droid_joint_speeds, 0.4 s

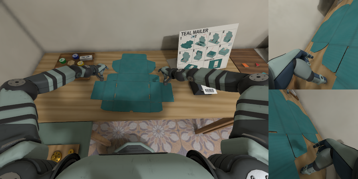R joints 92 43 53 86 8 13 -73, 621 -212 20, 20 7 -98, 91 36 21, 48, tips 10 -1 105, 13 82 105, 5 37 62, -8 34 55. L joints 86 39 63 73 14 8 -76, 658 201 20, 19 -8 -98, -91 37 -21, 48, tips 13 1 105, 13 -83 106, 5 -37 62, -8 -34 56. Torso joints 725. Base. Head -1 58. Camera 123 -2 644, 53 -1 -85, -2 -100 0

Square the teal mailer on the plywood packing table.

[0.04, 0.11, -0.05, 0.25, -0.03, 0.15, -0.03, 0.36, 0.000, -0.002, -0.001, 0.000, 0.000, 0.000, 0.000, 0.000, 0.000, 0.000, 0.000, 0.000, 0.04, 0.23, -0.06, 0.41, -0.09, 0.20, -0.04, 0.37, -0.001, 0.004, 0.000, 0.000, 0.000, 0.000, 0.000, 0.000, 0.000, 0.000, 0.000, 0.000, 0.000, 0.000, 0.000, 0.000, 0.00, 0.00]
